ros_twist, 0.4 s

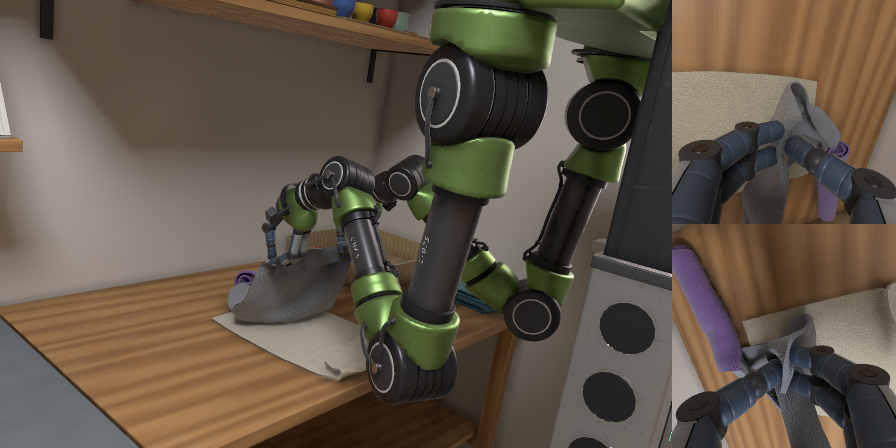R 521 -104 181, 37 0 -93, -92 11 -37, 0, tips 0 -6 142, 12 9 145, -12 7 144. L 523 96 180, 37 0 -93, 93 4 37, 1, tips 0 9 143, 12 -8 145, -12 -10 145. Base. Camera -284 892 533, 62 -75 -23, -74 -66 13

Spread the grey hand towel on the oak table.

right_twist: {linear: {x: -0.073, y: -0.001, z: -0.063}, angular: {x: 0.01, y: 0.16, z: -0.02}}
right_gripper: {position: 0.000}
right_thumb: {thumb_x: 0.000, thumb_y: 0.000, thumb_z: 0.000}
right_index: {index_x: 0.000, index_y: 0.000, index_z: 0.000}
right_middle: {middle_x: 0.000, middle_y: 0.000, middle_z: 0.000}
left_twist: {linear: {x: -0.072, y: 0.001, z: -0.065}, angular: {x: -0.01, y: 0.14, z: 0.00}}
left_gripper: {position: 0.000}
left_thumb: {thumb_x: 0.000, thumb_y: 0.000, thumb_z: 0.000}
left_index: {index_x: 0.000, index_y: 0.000, index_z: 0.000}
left_middle: {middle_x: 0.000, middle_y: 0.000, middle_z: 0.000}
cmd_vel: {linear: {x: 0.000, y: 0.000}, angular: {z: 0.000}}
